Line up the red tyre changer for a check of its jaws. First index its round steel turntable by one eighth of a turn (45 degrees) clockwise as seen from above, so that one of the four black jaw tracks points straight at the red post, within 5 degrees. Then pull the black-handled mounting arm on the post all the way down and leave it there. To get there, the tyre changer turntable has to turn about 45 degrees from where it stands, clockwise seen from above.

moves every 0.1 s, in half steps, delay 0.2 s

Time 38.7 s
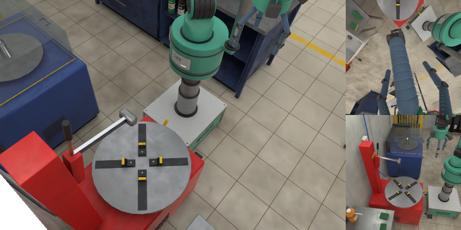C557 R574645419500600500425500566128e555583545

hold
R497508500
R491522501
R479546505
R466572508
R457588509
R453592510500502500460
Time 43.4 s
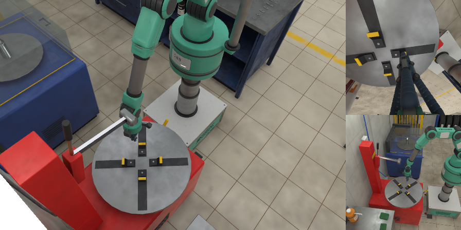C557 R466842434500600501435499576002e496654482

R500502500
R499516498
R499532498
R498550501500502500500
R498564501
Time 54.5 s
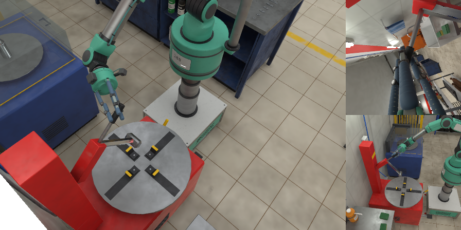C557 R462712389541500409469594486035e504631524

R530590535476500525500
R525594531476500525500
R520594525476500525500
R517594520478502524500
R511586515479502523500e466570470
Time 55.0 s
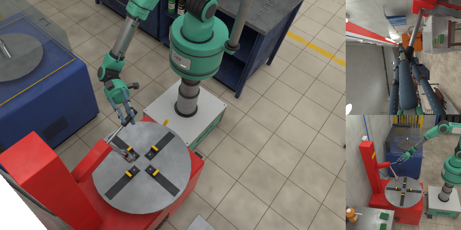C557 R471735399542486410449578464035e500648521

R507576510481502519500
R504562505486502515500
R501546502491502511500
R500532500494502509500
R500522500496502505500
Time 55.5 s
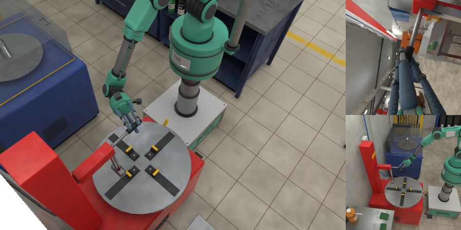C557 R474756402546476414437559450035e492667513

R500512500
hold
hold
R498508501501502502540
R498504501501502502540
R498502501503502500540
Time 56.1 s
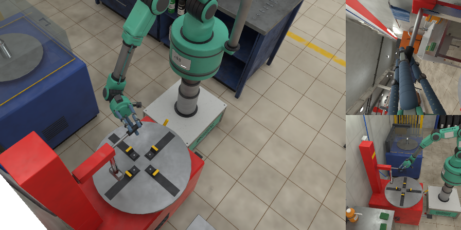C557 R474760402547475415435555448035e490671512

R497500502503502500540
R494500509503502500540
R490504520500500500535
R480508537
R469514552500500500500
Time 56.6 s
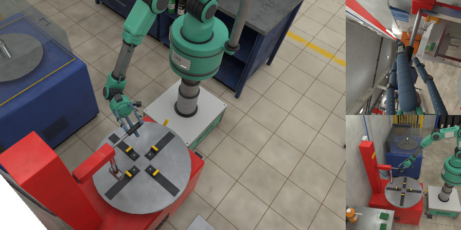C557 R474760403546476414434556449077e490670513

R464512569
R458512578
R456506579
R461500573
R472496553
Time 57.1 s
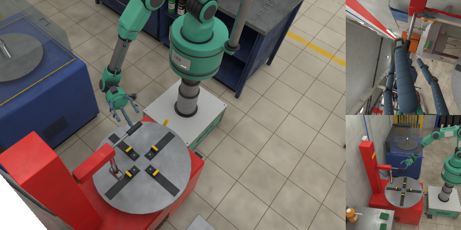C557 R465763419546476414434556449090e485671521

R480496534
R491496514
R498498504
hold
hold
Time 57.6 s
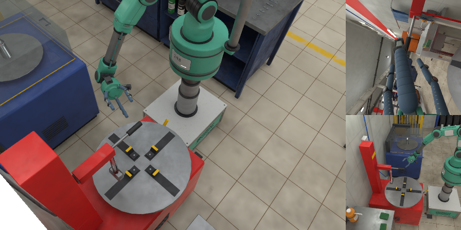C557 R458763432546476414435556449090e481671528

Re482484489
Re482484489
hold
hold
hold
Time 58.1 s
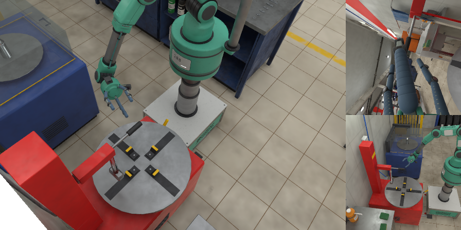C557 R458763432546476414434556449090e479670527

hold
hold
hold
hold
hold
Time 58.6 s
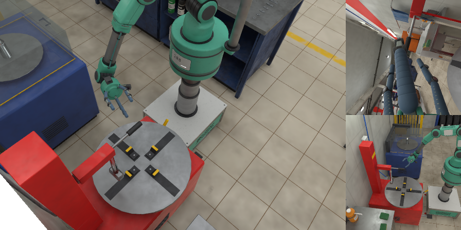C557 R458763432546476415435556449090e479670527

hold
hold
hold
hold
hold
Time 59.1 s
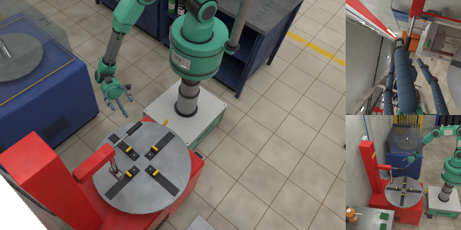C557 R458763432546476415435556449090e479670527

done
